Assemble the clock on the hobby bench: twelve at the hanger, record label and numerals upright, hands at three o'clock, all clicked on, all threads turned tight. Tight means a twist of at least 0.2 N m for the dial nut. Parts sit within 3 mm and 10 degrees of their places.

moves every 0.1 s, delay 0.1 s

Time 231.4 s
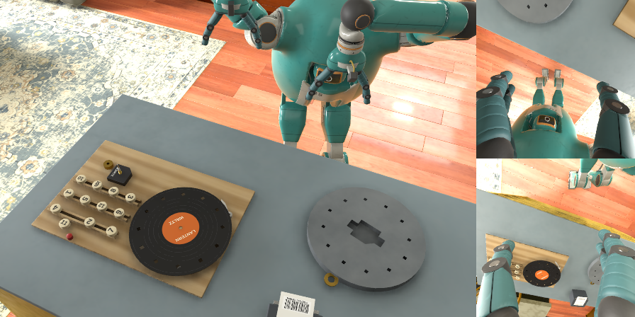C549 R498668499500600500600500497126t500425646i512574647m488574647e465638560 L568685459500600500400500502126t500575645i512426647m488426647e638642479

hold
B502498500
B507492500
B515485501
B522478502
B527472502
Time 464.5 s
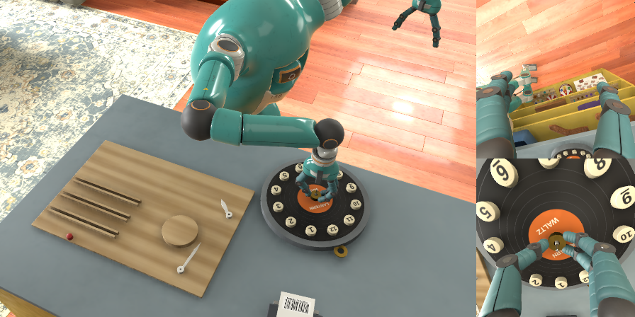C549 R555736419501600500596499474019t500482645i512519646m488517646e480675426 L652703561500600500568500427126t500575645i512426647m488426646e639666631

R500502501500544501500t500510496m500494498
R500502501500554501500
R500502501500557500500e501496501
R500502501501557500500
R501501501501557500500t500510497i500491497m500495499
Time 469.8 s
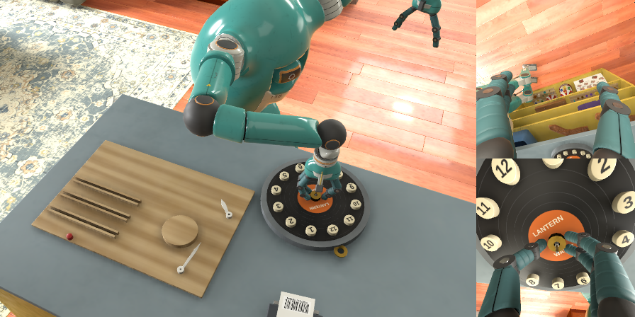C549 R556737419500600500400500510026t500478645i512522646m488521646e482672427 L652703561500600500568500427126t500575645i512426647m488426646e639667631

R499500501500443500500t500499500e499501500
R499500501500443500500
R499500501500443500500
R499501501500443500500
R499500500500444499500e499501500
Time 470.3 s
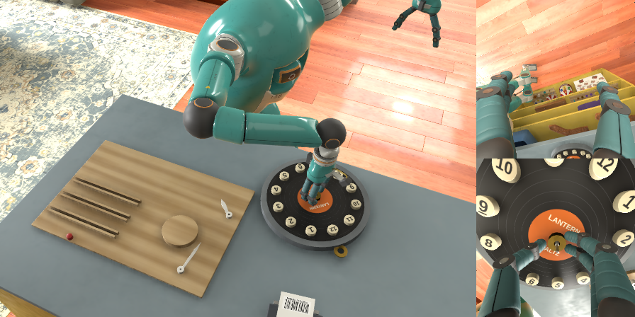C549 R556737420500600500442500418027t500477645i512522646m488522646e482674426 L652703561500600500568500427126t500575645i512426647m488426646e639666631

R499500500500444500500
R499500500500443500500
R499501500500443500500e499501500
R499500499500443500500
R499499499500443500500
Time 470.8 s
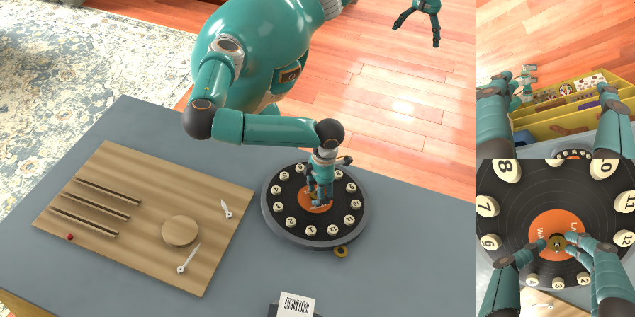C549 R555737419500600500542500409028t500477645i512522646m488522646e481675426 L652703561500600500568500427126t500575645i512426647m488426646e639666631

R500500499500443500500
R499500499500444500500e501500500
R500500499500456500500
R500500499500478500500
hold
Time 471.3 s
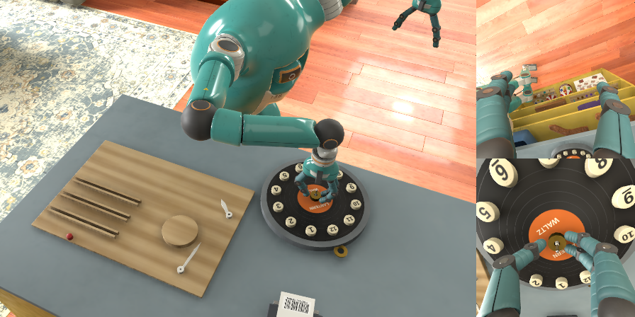C549 R555737419500600500597499478028t500477645i512522646m488522646e480676426 L652703561500600500568500427126t500575645i512426647m488426646e639666631

R500500500
R500500500500500500500
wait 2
Rt500504500i500495500m500496500
hold
Rt500504500i500495500m500496500
Rt500504500i500501500m500501500
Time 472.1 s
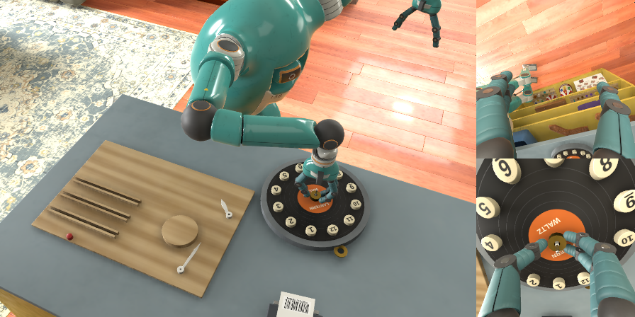C549 R555737419500600500598500479023t500480645i512520647m488520646e480676426 L652703561500600500568500427126t500575645i512426647m488426646e639666631

Rt500502499i500498499m500499499
Rt500505498i500494498m500495499
R500500500t500508497i500490497m500491498
Rt500509497i500490497
R500499500500513500500t500509497i500490497
R500499501500535500500t500510497m500493498
R500500501500550500500
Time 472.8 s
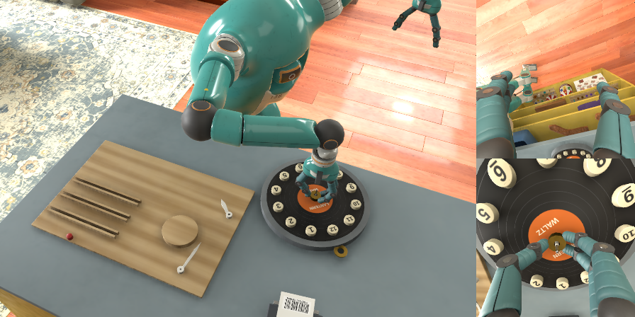C549 R555737419500600500594500465019t500482645i512518647m488518646e480676426 L652703561500600500568500427126t500575645i512426647m488426646e639666631

R501500501500556500500e501495501
R501500501500557500500
R501500500500557500500
R501500500500557500500
R501500500500557500500
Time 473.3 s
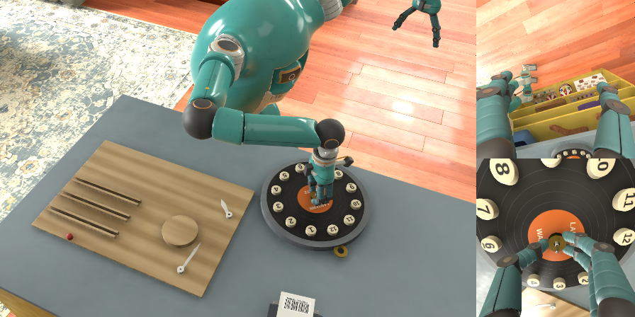C549 R555737419500600500519500402019t500482645i512518647m488517646e481675426 L652703561500600500568500427126t500575645i512426647m488426646e639667631

R500500500500557500500e500495501
R500500500500557500500
R500500499500557500500
R500500499500557500500
R500500499500557500500
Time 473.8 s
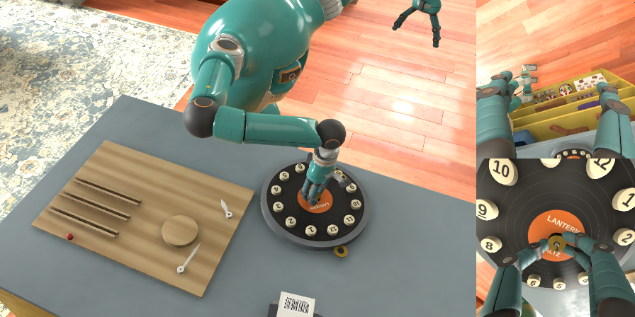C549 R556737419500600500418500443019t500482645i512518646m488517646e482674426 L652703561500600500568500427126t500575645i512426647m488426646e639666631

R500500499500556500500e500496501
R500500499500556500500
R499500499500557500500
R499500499500557500500
R499500499500557500500e501495501
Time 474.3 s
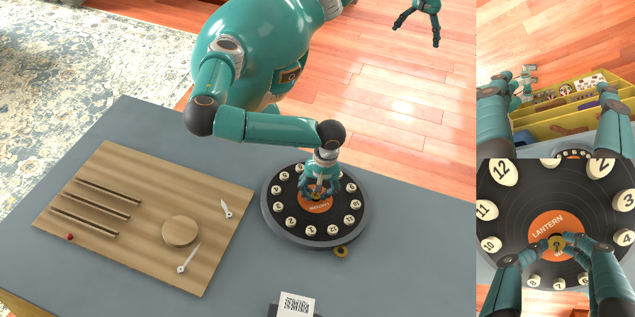C549 R556737419501600500410500543019t500481645i512517646m488517646e482673427 L652703561500600500568500427126t500575645i512426647m488426646e639667631

R499500500500557500500
R499500500500557500500
R498500500500557501500
R498500500500557501500
R499500500500557500500e500496501
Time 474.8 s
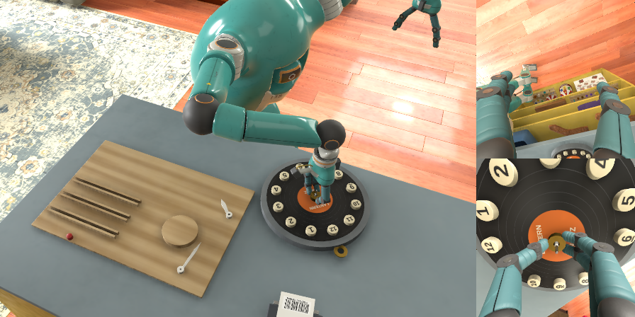C549 R556737419500600500482500598019t500481645i512517646m488517646e482671427 L652703561500600500568500427126t500575645i512426647m488426646e639667631

R498500500500557500500
R498500500500557500500
R499500500500557500500
R499500501500556500500e500496501
R499500501500556500500
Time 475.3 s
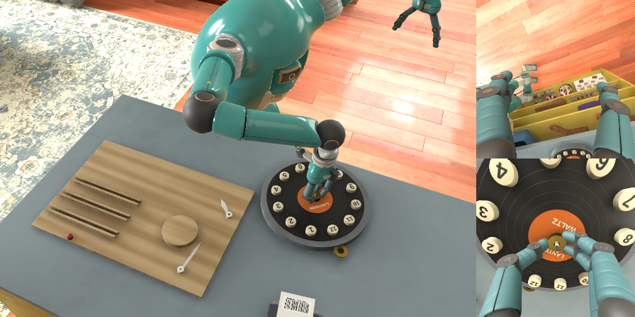C549 R555737419500600500576500565018t500482645i512518647m488517646e482670427 L652703561500600500568500427126t500575645i512426647m488426646e639667631

R499500501500544500500
R500500500500522500500
R500500500
R500500500500501499500
hold
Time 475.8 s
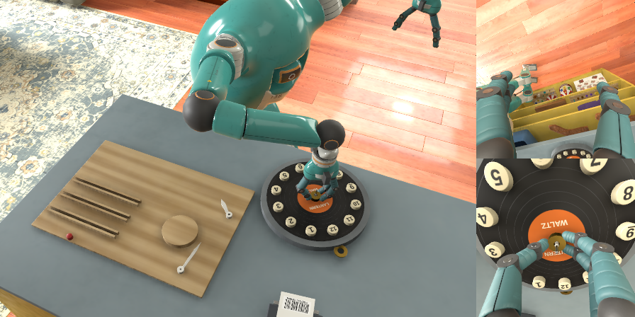C549 R555737419500600500598500519019t500482645i512518647m488517646e482669427 L652703561500600500568500427126t500575645i512426647m488426646e639666631

hold
Rt500505498i500496499m500496499
Rt500499500i500499500m500499500
Rt500498500i500501500m500502500
Rt500498500i500503500m500503500
Rt500498500i500503500m500503500
Rt500498500
hold
Rm500501500
R500500500500487500500
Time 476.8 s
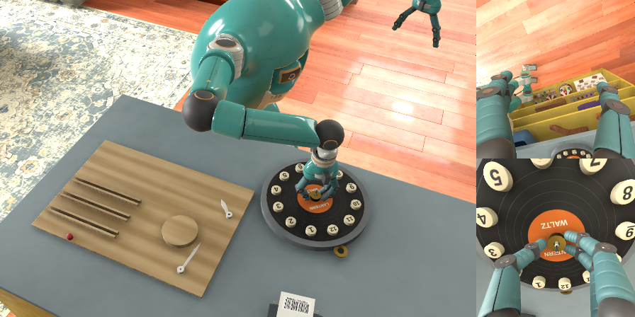C549 R555737419501600500598499519026t500478646i512521647m488521647e481669427 L652703561500600500568500427126t500575645i512426647m488426646e639666631

R500500500500465500500
R500500499500450501500e501500500
R500500499500444501500
R501499500500443500500
R501500500500443500500
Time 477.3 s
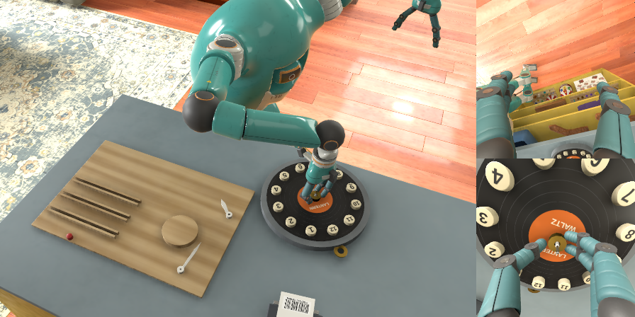C549 R555737419500600500567500575027t500477646i512522647m488522647e482670427 L652703561500600500568500427126t500575645i512426647m488426646e639667631

R501500500500443500500e499500500
R501500500500443500500
R501500500500443500500
R500501500500443500500
R500500500500444500500
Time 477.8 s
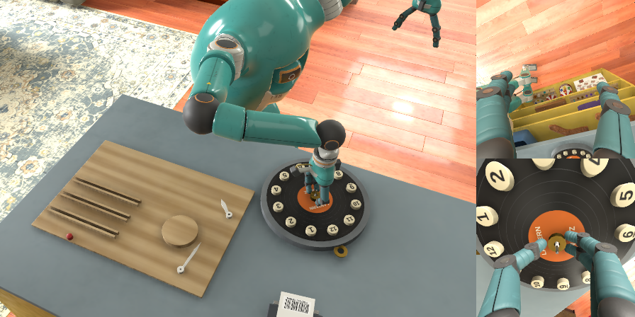C549 R556737419500600500468500595027t500477646i512522647m488522647e482671427 L652703561500600500568500427126t500575645i512426647m488426646e639667631

R500500501500444500500e500500500
R501500501500443500500
R501500501500443500500
R500501501500443500500
R500500501500443500500e498501500
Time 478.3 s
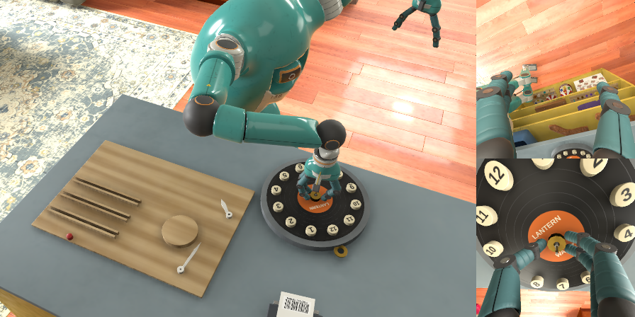C549 R556737419500600500402500520027t500477646i512522647m488522647e482673427 L652703561500600500568500427126t500575645i512426647m488426646e639666631

R499499500500443500500
R500499500500444500500
R500500500500444500500
R499501501500443500500e499501500
R499500501500443500500
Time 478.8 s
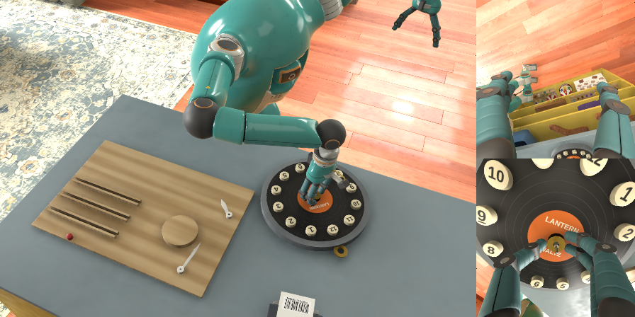C549 R556737419500600500434500425027t500477646i512522647m488522647e482674426 L652703561500600500568500427126t500575645i512426647m488426646e639666631

R499500500500443500500
R500500500500443500500e499501500
R500500500500443500500
R500499500500443500500
R499500499500444500500
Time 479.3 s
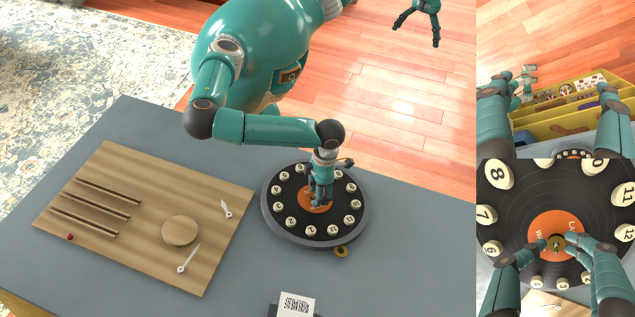C549 R556737419500600500533500405027t500477646i512522647m488522647e481675426 L652703561500600500568500427126t500575645i512426647m488426646e639667631

R499500499500444500500e498501500
R499500499500443500500
R500500500500455500500
R500501500500478500500
hold
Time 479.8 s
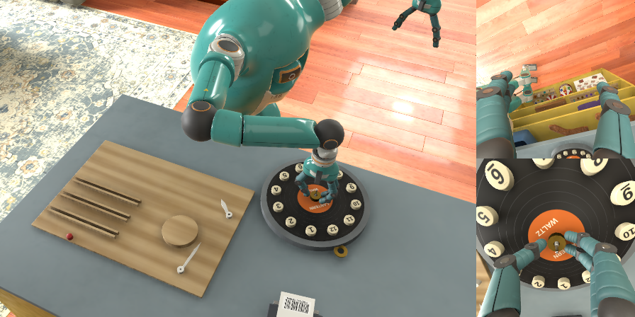C549 R555737419500600500597500474027t500477646i512522647m488522647e480676426 L652703561500600500568500427126t500575645i512426647m488426646e639666631

hold
Rt500504500i500495500m500495500
Rt500505500i500494500
Rt500505500i500494500m500495500
Rt500502499i500498499m500499499
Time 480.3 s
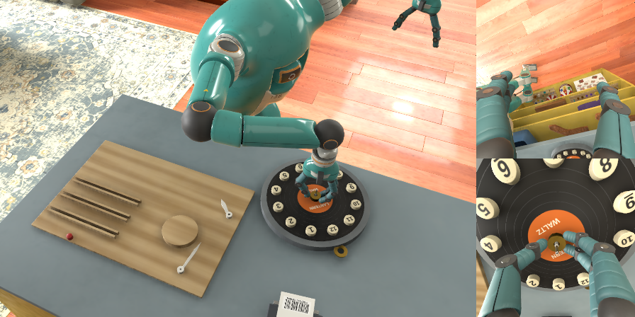C549 R555737419501600500598499479022t500479646i512519647m488519647e480676426 L652703561500600500568500427126t500575645i512426647m488426646e639666631

Rt500506497i500495497m500496498
Rt500510496i500492496m500493497
R500500500500503500500t500511496i500491497m500492497
R500500501500523500500
R500500501500544500500e501495501
R500499501500555500500i500491497
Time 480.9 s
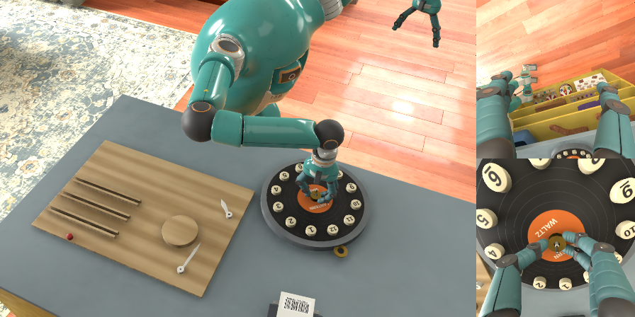C549 R555737419500600500586499449020t500481645i512518646m488518646e481676426 L652703561500600500568500427126t500575645i512426647m488426646e639667631

R501499501500557500500
R501500501500557500500
R501500500500556500500e502498500
R500499500500556500500
R501500500500557500500
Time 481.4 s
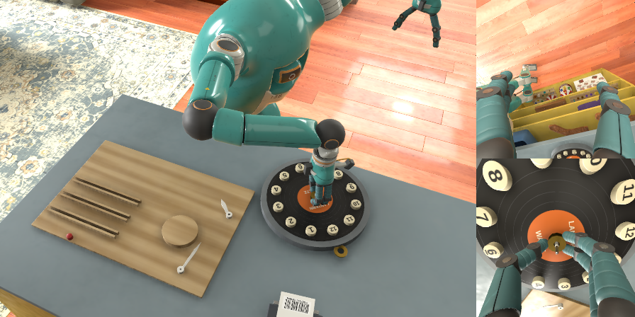C549 R556737419500600500509500400020t500481645i512518646m488518646e481675426 L652703561500600500568500427126t500575645i512426647m488426646e639666631

R501500500500557500500t500507498i500494498m500495499e502495501
R500499500500557500500
R500499500500557499500
R500500499500557500500
R500500499500557500500
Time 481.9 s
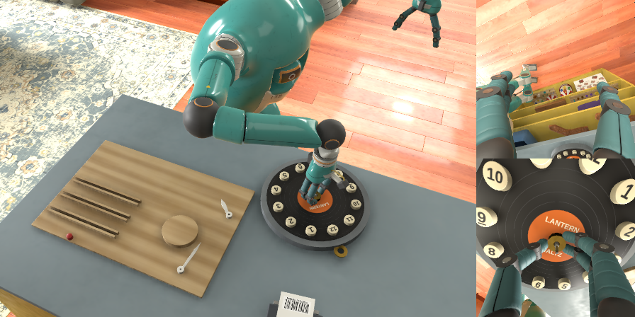C549 R556737419500600500418500442020t500480645i512518646m488518646e481674426 L652703561500600500568500427126t500575645i512426647m488426646e639667631

R500500499500557500500e501495501
R500500499500557500500
R500500499500557500500
R499500500500557500500
R499500500500557500500
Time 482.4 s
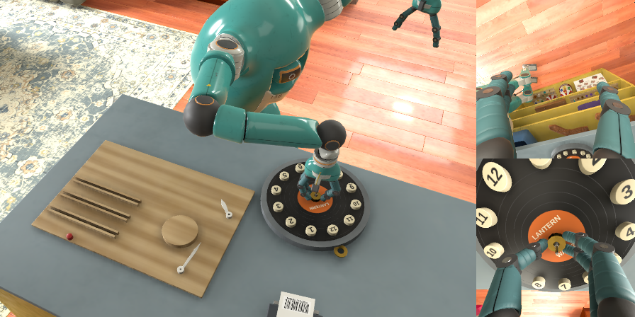C549 R556737419500600500409500542020t500480645i512518646m488518646e482672427 L652703561500600500568500427126t500575645i512426647m488426646e639666631

R499500500500557500500e500496501
R499500499500557500500
R499500500500557500500
R499500500500556500500
R499500500500556500500e501496501
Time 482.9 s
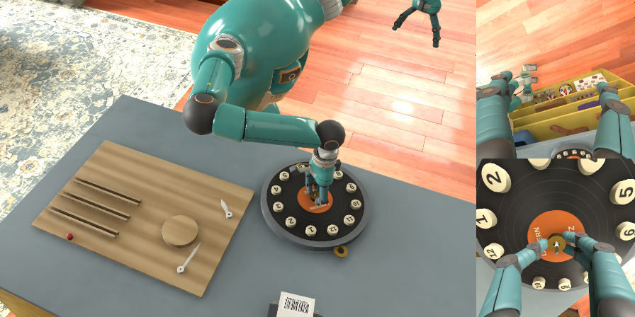C549 R556737419500600500492500600020t500480645i512518646m488518646e481671427 L652703561500600500568500427126t500575645i512426647m488426646e639667631

R499500500500557500500
R499500500500557500500
R499500500501557500500t500509497i500493498m500494498
R499500501501557500500e500496501
R500500501500553500500
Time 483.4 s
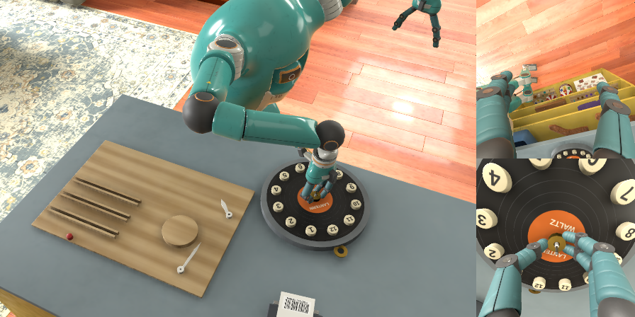C549 R555737419500600500582500557020t500481645i512518646m488518646e481670427 L652703561500600500568500427126t500575645i512426647m488426646e639667631

R500500501500533500500
R500500500500512500500t500510497i500492498m500493498
Rt500507497i500494498m500495498
hold
R500500500500500500500t500505498i500495499m500496499
Rt500502500i500498500m500499500
Rt500499500i500501500m500501500
Rt500498500i500502500m500502500
Rt500498500i500503500m500503500
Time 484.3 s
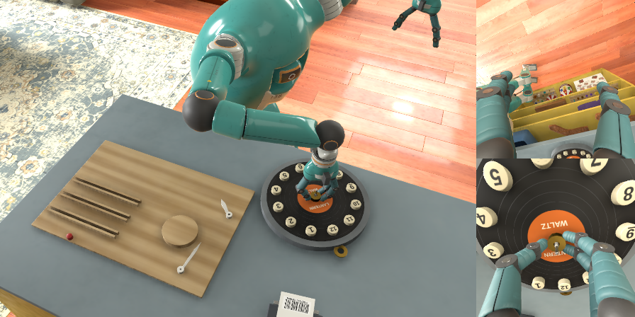C549 R555737419500600500598500520023t500479646i512520647m488519647e482669427 L652703561500600500568500427126t500575645i512426647m488426646e639667631

hold
R500500500500496500500t500499500
R500500500500477500500m500501500
R500500500500456500500
R500500499500446500500e500500500
R501500499500444500500
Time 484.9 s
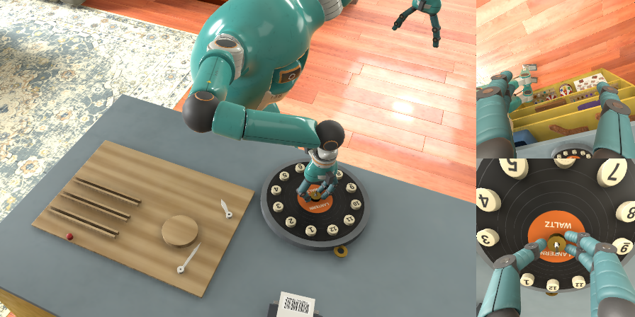C549 R555737419500600500586500551027t500477646i512522647m488522647e481670427 L652703561500600500568500427126t500575645i512426647m488426646e639667631

R501500500500443500500
R501500500500443500500
R501500500500443500500
R501500500500443500500e500500500
R500500500500443500500
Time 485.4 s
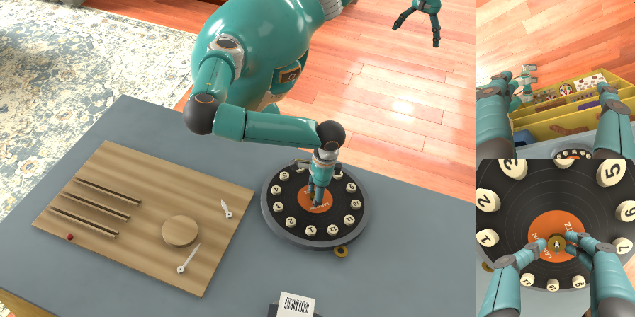C549 R556737419500600500499500600027t500477646i512522647m488522647e482672427 L652703561500600500568500427126t500575645i512426647m488426646e639667631

R500500501500443500500
R500500501500444500500
R501500501500444500500
R501500500500443500500e500500500
R500500500500443500500
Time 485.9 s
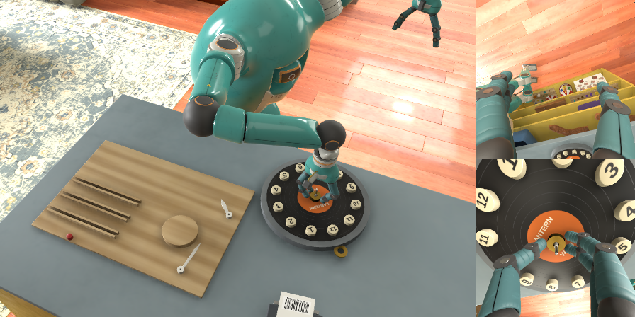C549 R556737419500600500413500549027t500477646i512522647m488522647e482673427 L652703561500600500568500427126t500575645i512426647m488426646e639667631

R500499500500443500500
R500500501500443500500
R500500501500443500500e500500500
R499501501500444500500
R499500500500444500500
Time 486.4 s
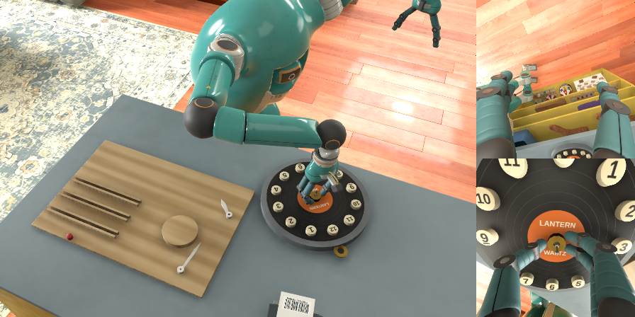C549 R556737419500600500414500449027t500477646i512522647m488522647e482674426 L652703561500600500568500427126t500575645i512426647m488426646e639667631

R499500500500443500500
R500500500500443500500
R500500500501443500500e498501500
R500500500501443500500
R499500500500444500500
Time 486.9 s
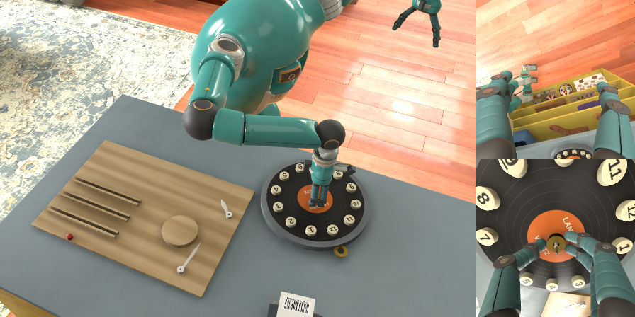C549 R556737419500600500502500400027t500477646i512522647m488522647e481675426 L652703561500600500568500427126t500575645i512426647m488426646e639666631

R499500500500444500500e499501500
R499500500500443500500
R500500499500443500500
R500501499500447500500
R500500500500467500500
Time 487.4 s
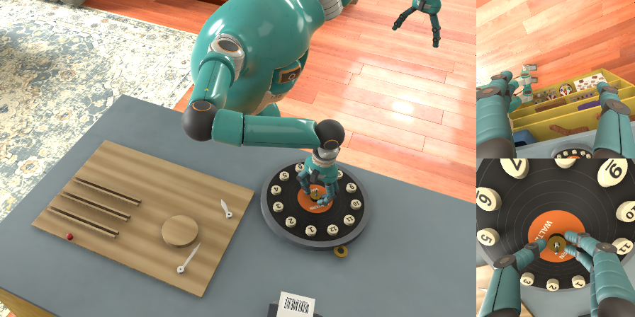C549 R555737419500600500587500451027t500477646i512522647m488522647e481676426 L652703561500600500568500427126t500575645i512426647m488426646e639667631

R500500500500488500500
R500500500500498500500
hold
Rt500504500i500495500m500496500
Rt500505500i500494500m500495500
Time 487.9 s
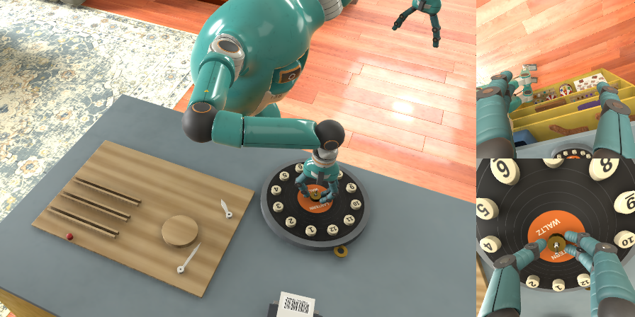C549 R555737419500600500598500479027t500477646i512522647m488522647e481677426 L652703561500600500568500427126t500575645i512426647m488426646e639667631

Rt500505500i500494500m500495500
Rt500501499i500498499m500499499
Rt500513495i500490496m500490496
Rt500525488i500481492m500480492
R500500500500504500500t500533482i500474488m500474489e500495501
R500499500500524500500t500531482m500475489
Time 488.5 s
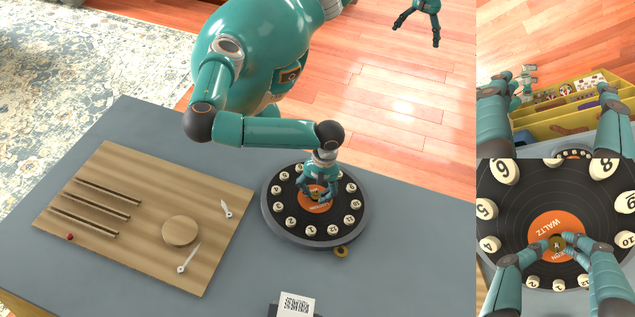C549 R555738419500600500598500478017t500483645i512517646m488517646e481677426 L652703561500600500568500427126t500575645i512426647m488426646e639667631

R500499500500545500500t500531482i500474488m500475489
R500500501500556500500
R500500501500558500500
R500500500500559500500e501495501
R500500500500559500500
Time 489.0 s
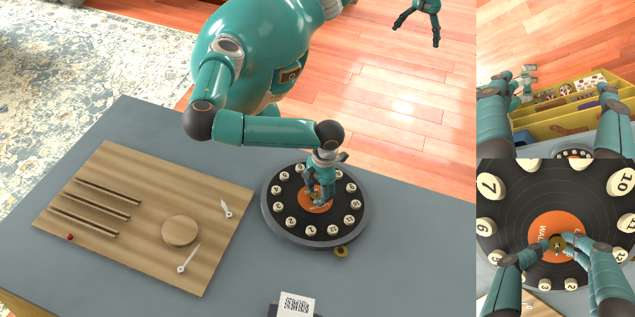C549 R555738419500600500547500412016t500483644i512516646m488517646e481676426 L652703561500600500568500427126t500575645i512426647m488426646e639666631

R500500500500558500500
R500500500500558500500
R500500500501559500500
R500501500501559500500e500495501
R500501499501558500500
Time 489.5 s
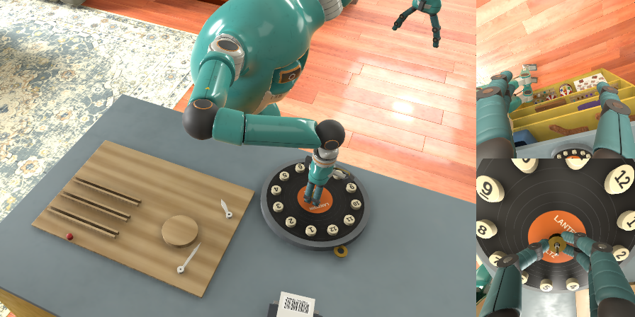C549 R556738419501600500444500417016t500483644i512516646m488517646e481675426 L652703561500600500568500427126t500575645i512426647m488426646e639667631

R499501499500558501500
R499501499500559500500
R499501500500559500500
R499501500501559500500e500496501
R499502500501558500500
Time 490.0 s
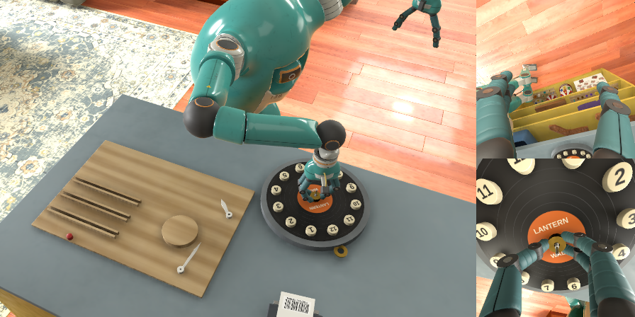C549 R556738419500600499401500511016t500483644i512516646m488517646e482673426 L652703561500600500568500427126t500575645i512426647m488426646e639666631

R499502500500558500500
R499502500500559500500
R499502500500559500500
R499502500500559500500e499496501
R499502500500558500500
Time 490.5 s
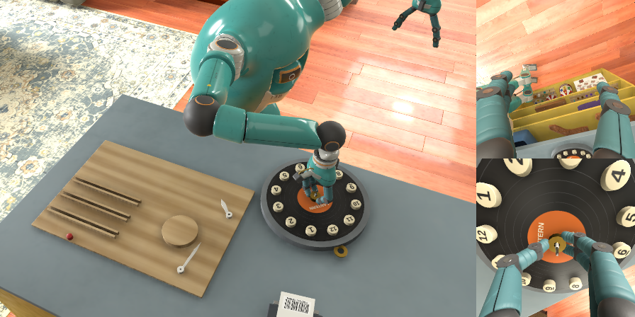C549 R556738419500600500462500593016t500483644i512516646m488517646e482672427 L652703561500600500568500427126t500575645i512426647m488426646e639667631

R499503501500554500500
R500503501500535500500
hold
R500503500500502500500
hold
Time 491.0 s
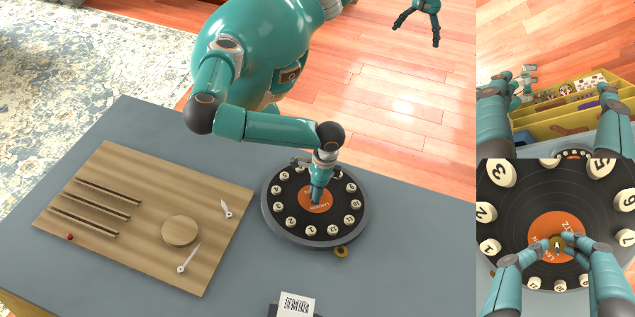C549 R555738419500600500524500597016t500483644i512516646m488517646e482671427 L652703561500600500568500427126t500575645i512426647m488426646e639667631

R500503500499503500500
R500503501499515500500
R500503501500529500500
R500503500500536500500e501496501
R500503500500535500500
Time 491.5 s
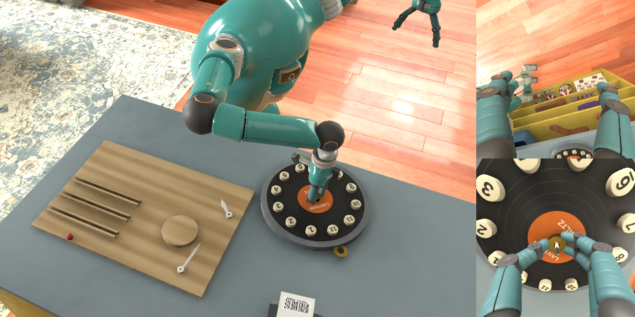C549 R555738419500600500551500586016t500483644i512516646m488517646e481671427 L652703561500600500568500427126t500575645i512426647m488426646e639667631

R500503500500522500500
R500503500500509500500
hold
hold
R500503500500523501500
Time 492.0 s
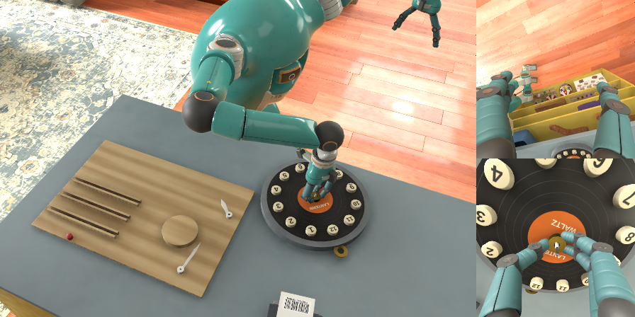C549 R555738419501600500572499569016t500483644i512516646m488517646e481670427 L652703561500600500568500427126t500575645i512426647m488426646e639667631

R500503501500542501500
R500503501500532500500
R500503500500512500500
hold
hold
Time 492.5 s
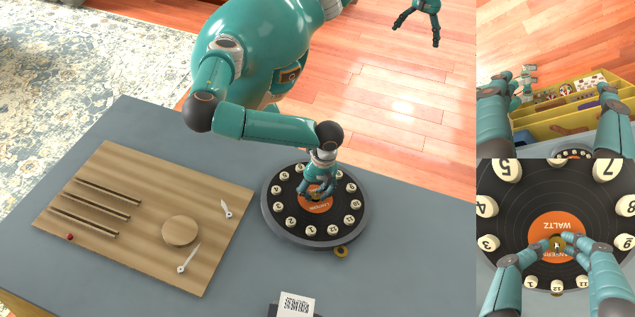C549 R555738419501600500594499534016t500483644i512516646m488517646e481670427 L651703561500600500568500427126t500575645i512426647m488426646e639667631

R500503500500510500500
R500503500500518500500
R500503500500513501500
R500503500500505501500
hold
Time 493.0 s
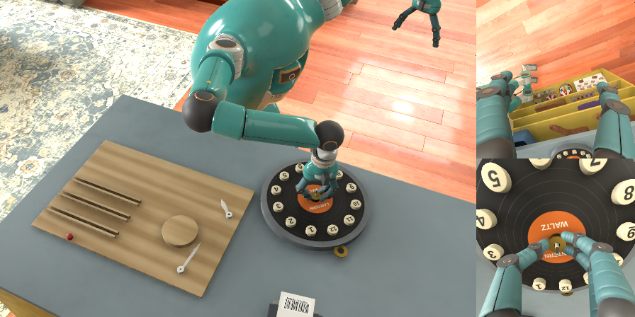C549 R555738419500600500598500518016t500483644i512516646m488517646e481670427 L652703561500600500568500427126t500575645i512426647m488426646e639667631

hold
Rt500524488i500481492m500480492
Rt500509497i500493498m500493498
Rt500499500i500501500m500501500
Rt500498500i500502500m500502500
Rt500497500i500503500m500503500
hold
R500502500500496500500
R500502500500480500500
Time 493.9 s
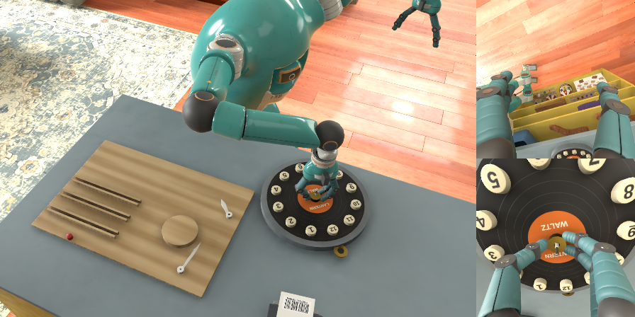C549 R555738419500600500599500517021t500480644i512518646m488519646e481670427 L652703561500600500568500427126t500575645i512426647m488426646e639667631

R500502499500463500500m500502500e501499500
R500501499500454500500t500499500i500501500
R501501500500451500500t500499500
R501501500500451500500t500499500
R500500499500452500500
